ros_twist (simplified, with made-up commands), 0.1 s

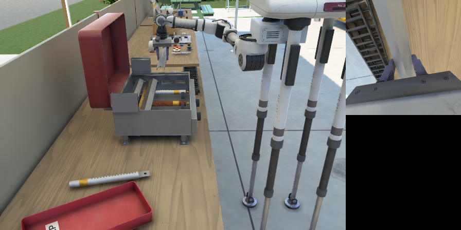R 692 -376 169, 0 0 -100, 100 1 0, 44. Base. Camera 545 1379 674, 5 -89 -45, -100 -4 -3

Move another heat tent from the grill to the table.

twist: {linear: {x: 0.027, y: -0.020, z: -0.238}, angular: {x: 0.00, y: 0.00, z: 0.00}}
gripper: {position: 0.034}
cmd_vel: {linear: {x: 0.000, y: 0.000}, angular: {z: 0.00}}
